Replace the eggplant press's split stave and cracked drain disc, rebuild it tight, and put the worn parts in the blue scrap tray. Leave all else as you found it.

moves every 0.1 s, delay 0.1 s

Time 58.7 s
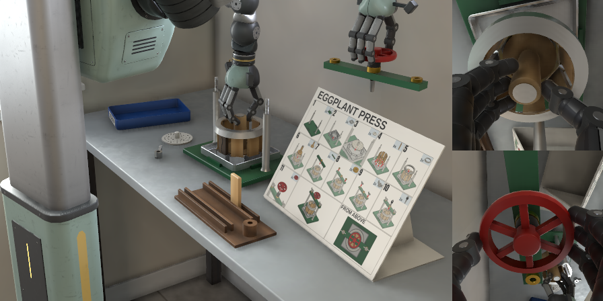C523 R586601640500600500429500429093t500443645i523548646m500554647r477550647e557511572 L510659686496600498593505536029t500520644i523484645m500474647r477483645e454547714

Lm500516496r500503499
Lt500489497
Lt500490497r500501500
L497500501
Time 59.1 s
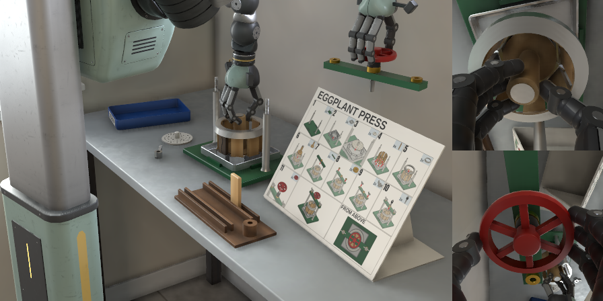C523 R586601640500600500429500429093t500443645i523548646m500554647r477550647e557511572 L510659686496600498593505536028t500520644i523488644m500474647r477486644e454547714

Lt500491497m500513497r500500501
Lt500492498i500499501m500512498r500499501
Lt500493498i500498501m500511498
Lt500494498r500499500
Lt500494498i500498500r500498500
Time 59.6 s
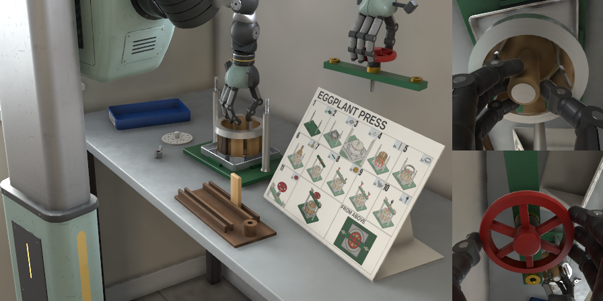C523 R586601640500600500429500429093t500443645i523548646m500554647r477550647e557511572 L509659687496600498593505536029t500521645i523487645m500474647r477485645e454547714

L498496500t500496499i500498500m500509498
L498489500r500498501
L498482499m500512497
L498477499t500494498
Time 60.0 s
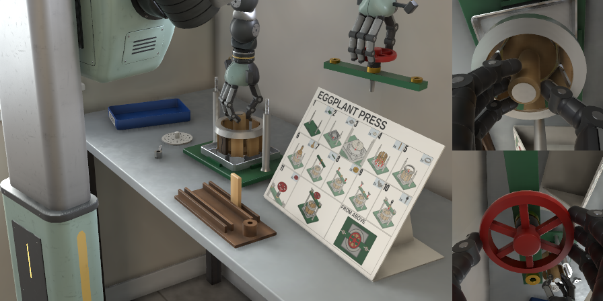C523 R586601641500600500429500429093t500443645i523548646m500554647r477550647e557511572 L509655687496600498593505536029t500522645i523485645m500475647r477483646e453544714

L498470500t500493498i500501500r500501500
L498461500
L498459499
L498465499t500494498m500509497e497478497
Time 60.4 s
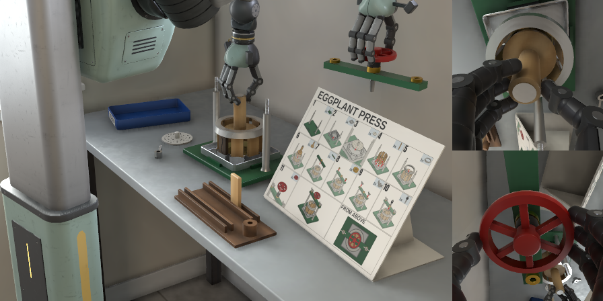C523 R586601640500600500429500429093t500443645i523548646m500554647r477550647e557511572 L509643687496600498593504536029t500522645i523485645m500475647r477484646e451538715

L497476500i500499501m500509498
L498489500t500495499r500499500
Li500499500
hold
